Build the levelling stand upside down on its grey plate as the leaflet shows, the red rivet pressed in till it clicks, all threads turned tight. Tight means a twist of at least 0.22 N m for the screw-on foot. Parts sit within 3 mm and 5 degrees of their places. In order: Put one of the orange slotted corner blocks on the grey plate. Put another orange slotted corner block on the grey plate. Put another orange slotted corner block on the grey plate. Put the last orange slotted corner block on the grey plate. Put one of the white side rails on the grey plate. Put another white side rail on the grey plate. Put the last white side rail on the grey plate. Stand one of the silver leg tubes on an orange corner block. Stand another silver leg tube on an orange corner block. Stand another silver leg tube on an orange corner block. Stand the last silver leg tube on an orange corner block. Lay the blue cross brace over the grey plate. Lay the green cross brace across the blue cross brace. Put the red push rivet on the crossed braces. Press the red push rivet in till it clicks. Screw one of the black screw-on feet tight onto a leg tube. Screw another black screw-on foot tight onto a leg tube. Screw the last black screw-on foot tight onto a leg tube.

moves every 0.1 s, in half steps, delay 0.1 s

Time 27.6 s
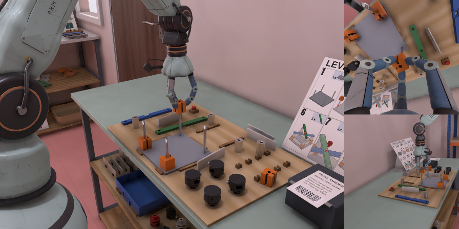C524 R502592477502600498546501589028t500476646i516509645m480512646e458476426

hold
hold
R500522500
R500546500t500507498i495498499m507493497
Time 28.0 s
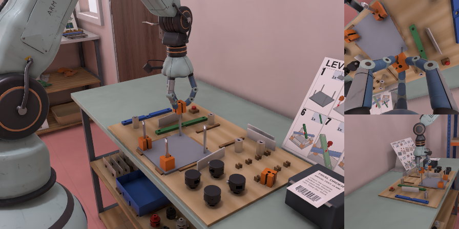C524 R502594477502600498546501589028t500476646i516509645m480512646e459477427

R500560500
R500564500
R500564500
R501558498
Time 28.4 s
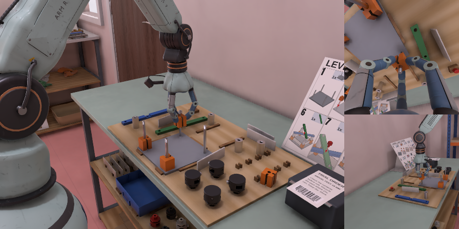C524 R503608477502600497546501589028t500476646i515509646m480512647e464483432

R501542498
R500524500
R498512499i495496497m508493496
hold
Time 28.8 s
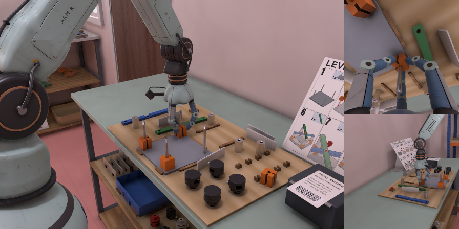C524 R503614477502600498546501589028t500476646i515509646m480512647e466486435

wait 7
R500500500t500504499i497498499m505496498
Rt500501500i499500500m501499500
R500498500t500498500i501501500m499501500
R500496500t500496500i503502500m497502500
R500484500t500493500i508504500m494503500
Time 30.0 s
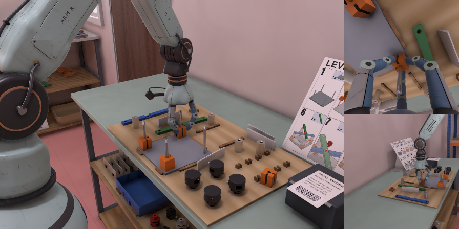C524 R503614477502600498546501589030t500475647i516510646m479513647e466486434

R500464500500502500500t500487500i516509500m488506499
R501432498500504500500t500491500m490505500
R507408495500506500500m494503500
R522406476500506500500i504502500
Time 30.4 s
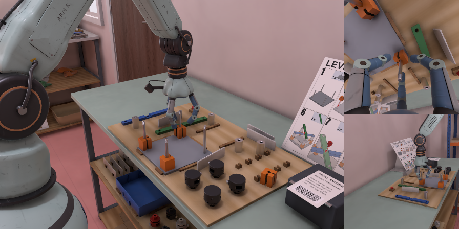C524 R503606477502600498548501588053t500464647i528516646m470518646e463482431

R539424455500506500500
R556462434500506500500
R567498423499506502500
R571520419499508502500
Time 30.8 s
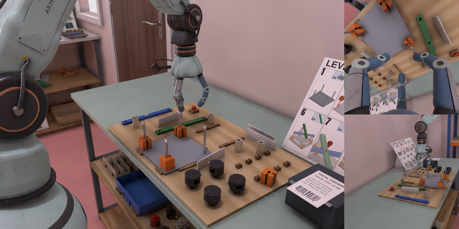C524 R512590465502600498552500585058t500463647i532518646m468519647e462475420

R572528417500508500500
R571528416501506498500
R568528419501506498500
R570528420500506500500
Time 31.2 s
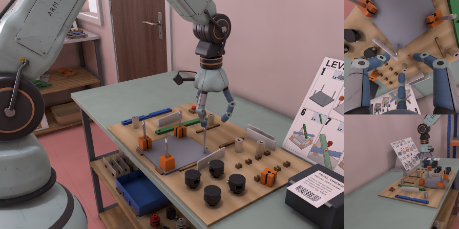C524 R528596447501600499557500582058t500463647i532518646m468519647e471478415

R570528420500508500500
R570528417500508500500
R568528419501506498500
R570528420501506498500
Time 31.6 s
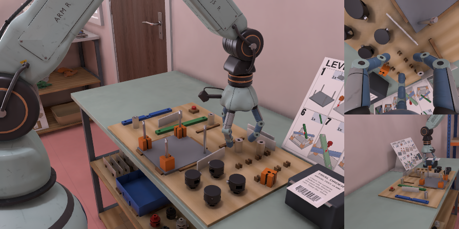C524 R544602430500600500561500579058t500463647i532518646m468519647e482484409

R569530422500506500500
R552532439498506499500
R532530464500504497500
R513516484
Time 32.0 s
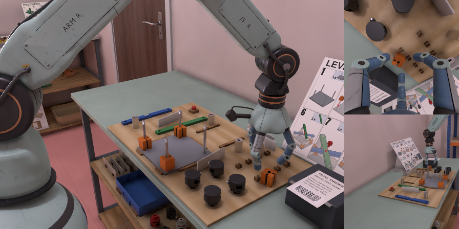C524 R557609415500600500564500577058t500463647i532518646m468519647e491492404

R504506495
hold
hold
R499508502t500505500i496498501m504497500
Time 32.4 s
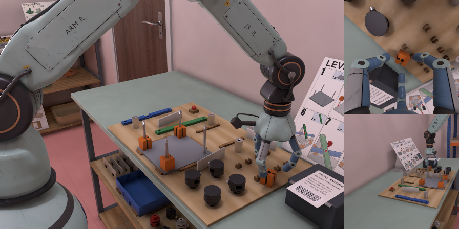C524 R558611414501600501565499576058t500463647i532518646m468519647e492492404

R499516502499502502500
R499522502t500505500i496498500m505497500
R500522503t500505500i495497500m505497500
R500516500t500505500i495497500m505498500
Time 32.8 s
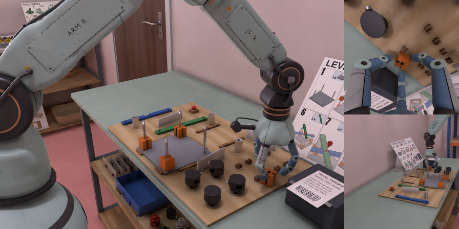C524 R558615414500600500565500576047t500469647i528516647m473516647e494495404

R500510500t500505500m505497500
Rt500505500i495497500m505497500
Rt500505500i495497500m505497500
Rt500505500i495497500m505497500
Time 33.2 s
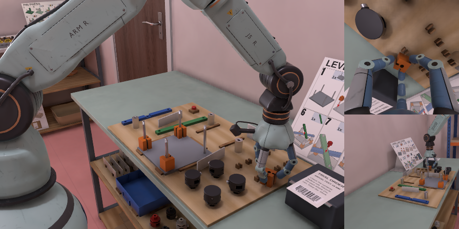C524 R558616414500600500565500576035t500475647i523513647m478513647e494496404

Rt500505500i498499500m501500500
Rt500505500i499500499
Rt500505500
Rt500502499i494497498m507496498
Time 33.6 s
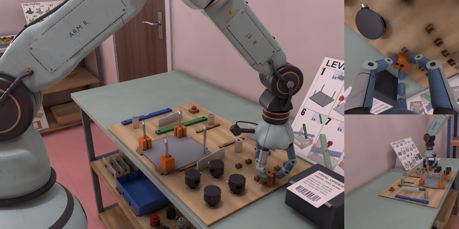C524 R558616414500600500565500576031t500480647i522513647m478513647e494495404

Rt500504497i489494496m512493495
Rt500504497i488493496m512493495
R500496500i489495496
R499482502500506500500m511496496
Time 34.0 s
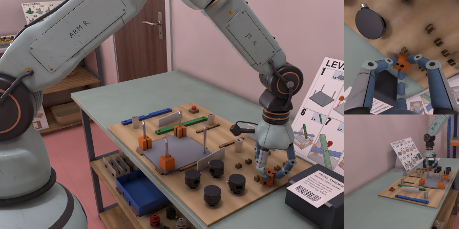C524 R558616414500600500565500576028t500480646i521511647m479510647e494495404

R492470507500518500500i490497496
R477462522500540500500
R461458538500560500500
R451456548500570500500
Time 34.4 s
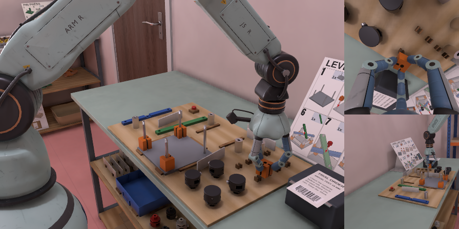C524 R554609417500600500580500560028t500480646i521511647m479511647e491491405

R447460550500570500500
R447462550502572501500
R450464549502572501500
R448462551502572501500
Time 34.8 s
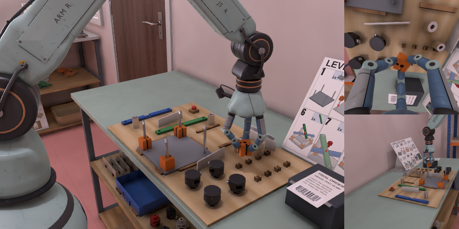C524 R541599430501600500600499502028t500480646i521511647m479511647e478481410

R447462550500572503500
R447462550500572503500
R448464551500572500500
R448464551500574500500
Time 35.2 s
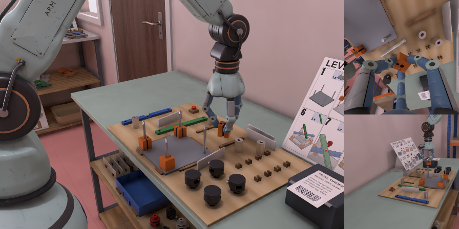C524 R529591441501600500586499450028t500480646i521511647m479511647e468474412

R448472548502570501500
R459494538502558501500
R475514524500544503500
R490514512500526503500
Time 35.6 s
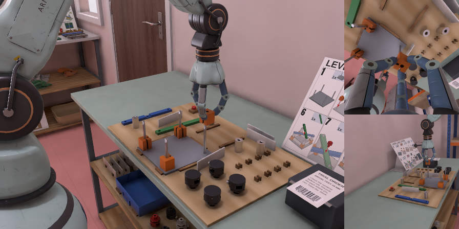C524 R521589448501600500560500420028t500480646i521511647m479511647e463472413

hold
hold
hold
R500504497500500497500i489498497m511497496
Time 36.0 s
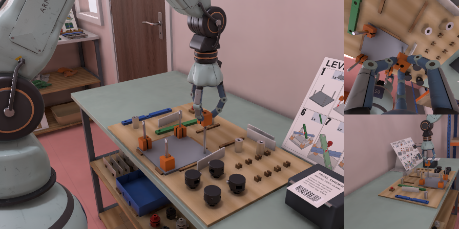C524 R520590449500600500553500415028t500480646i521511647m479511647e463473414

R500508497
R500508497
R501508498
R500508500
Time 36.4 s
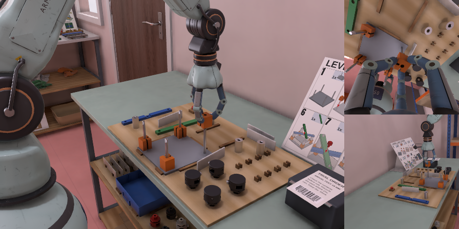C524 R520591449501600500553500415028t500481646i521512647m479511647e463473414

R500508500
hold
hold
hold
R500522500
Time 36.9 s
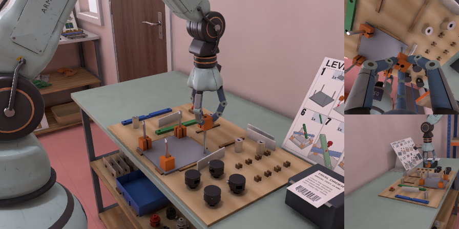C524 R520593449501600500553500415028t500481646i521512647m479511647e464473414

R500546500
R500560500t500503499i489497496m512497496
R500564500
R498564499
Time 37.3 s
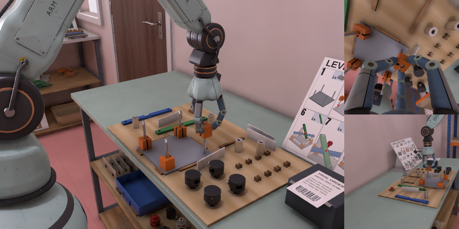C524 R520603449501600500553500415028t500481646i521511647m479511647e470478418

R498558499
R500540500
R500526500
R500512500
